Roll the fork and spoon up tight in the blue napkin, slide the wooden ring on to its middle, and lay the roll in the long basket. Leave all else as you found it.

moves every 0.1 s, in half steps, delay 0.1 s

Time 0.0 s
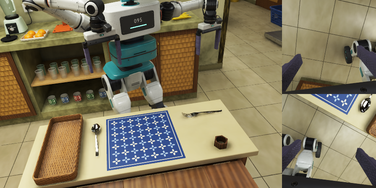C534 R450618486500600500411500454128e380542514 L588645571500600500411500454128e601590643

hold
B504500497
B513500488
B526499475
B539499463
R499502497 L500502496 B549498454
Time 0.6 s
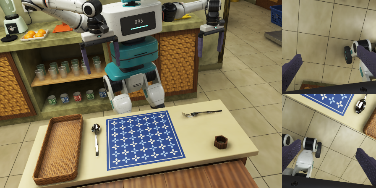C534 R447617479500600500408500460128e379542511 L590645553500600500408500460128e609590625

B556498448
L499500497 B560497444
B561497442
B560496444
B555497448
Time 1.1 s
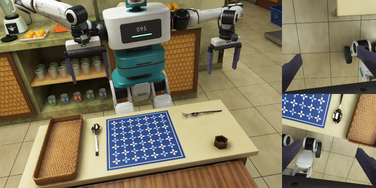C534 R436618458500600500402500479128e376542504 L591645504500600500402500479128e622590577

B548498455
B538499463
L501498503 B527499474
B514499487
R502498501 L500498504
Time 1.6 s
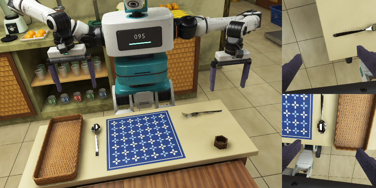C534 R425618444500600500400500493128e372542498 L585645467500600501400500493128e627590528

hold
L501500503
hold
R498502499
hold
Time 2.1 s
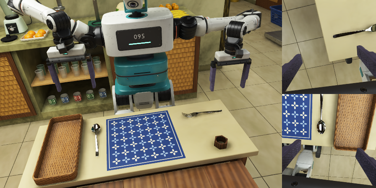C534 R425618445500600500400500493128e373542497 L586645468500600500400500493128e627590529

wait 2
R502500501501502498500
R507500503502504496500
R512502507504510491500
R520502510504514484500e492506510
R527500513506520481500e492504514
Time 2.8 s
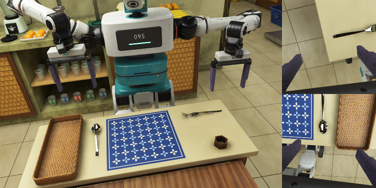C534 R428618446505600502400505498128e371543498 L586645468500600500400500493128e627590529

R535498514508526475500e490508515
R542494515512530470500e485514516
R549488513514534465500e482516517
R554480511516540461500e481518520
R560472507520544456500e478522521
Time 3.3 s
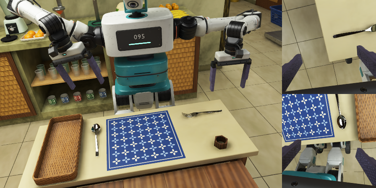C534 R439616449534594506409531528128e367547503 L586645468500600500400500493128e627590529

R562462501526548452500e478526521
R563450493532552448500e476528523
R561436484535556445500e476532523
R554424474541558441500e476536523
R541414463548558435500e476540523
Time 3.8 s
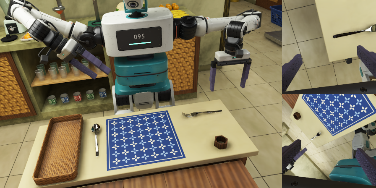C534 R454604449572569503450549571128e362552508 L586645468500600500400500493128e627590529

R527408450556558432500e475544520
R510406439563556430500e476548516
R492410430571554427500e479548515
R474418420576550423500e478556511
R455434413582546421500e480558507
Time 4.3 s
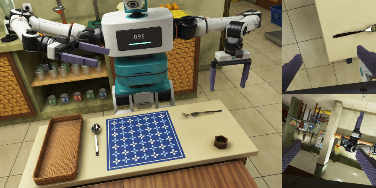C534 R459577432596512476525496597128e355567513 L586645468500600500400500493128e627590529

R442458408589540419500
R433484404595536415500
R428516400603532412500e488568493
R435550405610528411500e489570489
R454584417616522411500e495564481
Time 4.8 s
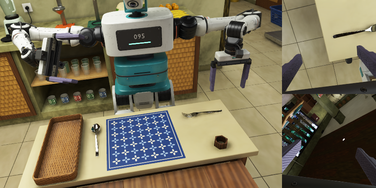C534 R444572408579483441516413546128e352580513 L586645468500600500400500493128e627590529

R481616434620514413500
R502630451615512424500
R512622466602512446500e507550457
R515608478589512463500e509530456
R520600493582514473500e512522453
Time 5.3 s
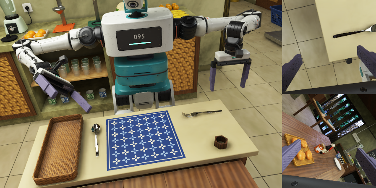C534 R440604391562515423447436444128e353598502 L586645468500600500400500493128e627589529

R527598509580516478500e516524450
R530590521578516484500e517518448
R532584532574516489500e520508445
R530574544571516496500e519498447
R524566553566518501500e521494448
